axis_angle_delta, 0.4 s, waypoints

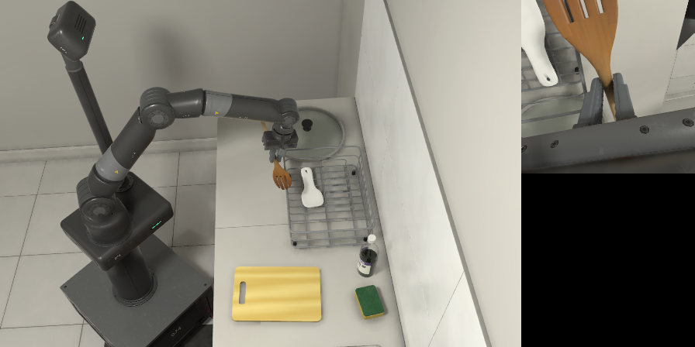R 399 515 169, -13 -15 -98, -54 -82 20, 16. Camera 1271 -372 1630, -46 43 -78, 73 68 -6

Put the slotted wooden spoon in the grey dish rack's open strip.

position: 15.0 -4.0 -1.2; rotation: -0.65 0.42 -0.64 7.3; gripper: 0.0
